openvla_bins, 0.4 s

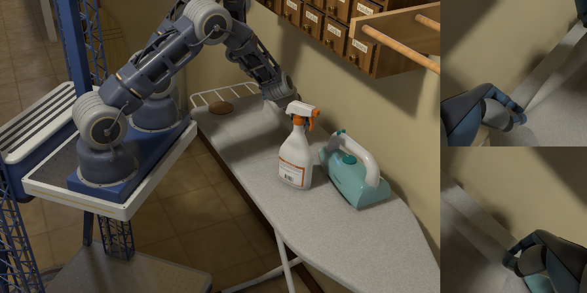R 257 -65 1618, -3 75 67, 94 -21 27, 0, tips 13 33 103, 14 46 104, 6 38 55, -8 35 49. L 172 -180 1786, 7 88 48, -94 22 -27, 0, tips 12 -27 105, 15 -38 104, 5 -38 53, -9 -36 47. Camera 1825, -2 -82 -57

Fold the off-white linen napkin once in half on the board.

126 127 126 128 128 128 0 128 128 128 128 128 128 128 127 129 128 128 128 126 126 126 128 128 128 0 128 128 128 128 128 128 128 128 128 128 128 128
